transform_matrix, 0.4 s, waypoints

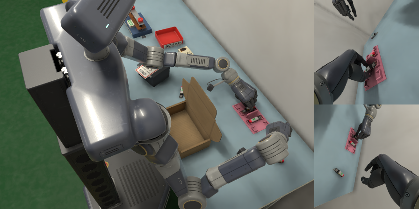R 543 -336 171, 55 -28 -79, 46 89 0, 11, tips 15 29 124, 15 65 125, 7 43 74, -10 40 66, -22 39 60. L 624 -98 23, 38 -34 -86, -2 93 -38, 2, tips 15 -34 124, 16 -60 126, 7 -44 66, -10 -42 59, -22 -41 54. Base. Camera -37 -545 1032, 23 52 -82, 91 -42 -1
right matrix: -0.701 0.458 0.547 0.543 0.362 0.889 -0.280 -0.336 -0.614 0.002 -0.789 0.171; gripper: 0.011; thumb: 0.015 0.029 0.124; index: 0.015 0.065 0.125; middle: 0.007 0.043 0.074; ring: -0.010 0.040 0.066; little: -0.022 0.039 0.060
left matrix: -0.923 -0.022 0.384 0.624 -0.164 0.926 -0.340 -0.098 -0.348 -0.377 -0.858 0.023; gripper: 0.002; thumb: 0.015 -0.034 0.124; index: 0.016 -0.060 0.126; middle: 0.007 -0.044 0.066; ring: -0.010 -0.042 0.059; little: -0.022 -0.041 0.054
base: 0.000 0.000 0.000

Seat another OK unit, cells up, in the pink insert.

right matrix: -0.701 0.458 0.546 0.543 0.362 0.889 -0.280 -0.336 -0.614 0.001 -0.789 0.170; gripper: 0.010; thumb: 0.015 0.028 0.124; index: 0.015 0.064 0.125; little: -0.021 0.039 0.060
left matrix: -0.924 -0.022 0.381 0.624 -0.162 0.927 -0.339 -0.098 -0.345 -0.375 -0.860 0.021; gripper: 0.003; index: 0.016 -0.061 0.126; little: -0.021 -0.041 0.054
